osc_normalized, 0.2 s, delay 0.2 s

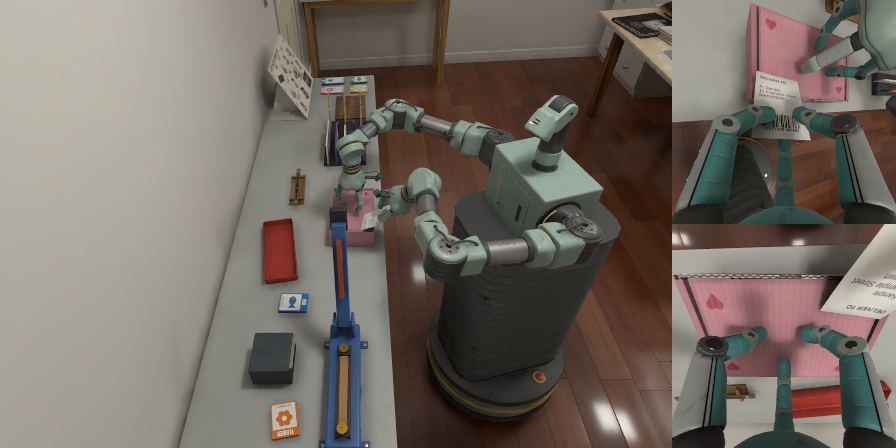R 511 -304 100, 0 0 -100, 73 69 0, 44, tips 0 -30 147, 26 15 146, -26 15 146. L 437 -179 148, 35 -49 -80, 22 -78 58, 27, tips 0 20 147, 17 -10 147, -21 -11 147. Base. Camera 780 880 1175, -12 -71 -69, -97 23 -7

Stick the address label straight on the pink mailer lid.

[-0.014, 0.002, 0.029, 0.000, 0.000, 0.000, 0.37, 0.000, 0.000, 0.000, 0.000, 0.000, 0.000, 0.000, 0.000, 0.000, 0.000, 0.000, 0.000, 0.000, 0.000, 0.000, 0.64, 0.000, 0.000, 0.000, 0.000, 0.000, 0.000, 0.000, 0.000, 0.000, 0.000, 0.000, 0.000]
